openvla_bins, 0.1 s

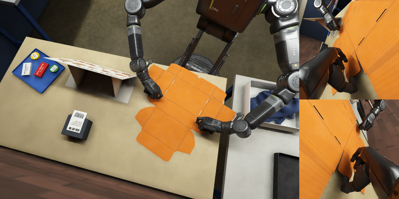R 17 -16 1069, -9 68 72, 85 43 -31, 30, tips 18 15 108, 16 76 108, 6 44 74, -10 40 66, -22 39 60. L 298 162 1003, -31 50 81, 79 61 -7, 30, tips 18 -15 108, 16 -76 108, 6 -44 74, -10 -40 66, -21 -39 59. Base. Camera 1818, -2 -32 -95

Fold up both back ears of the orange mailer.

130 127 122 128 128 128 70 128 128 128 128 128 128 128 128 128 128 128 128 128 128 128 126 125 123 128 128 128 72 128 128 128 128 128 128 128 128 128 128 128 128 128 128 128 128 128 128
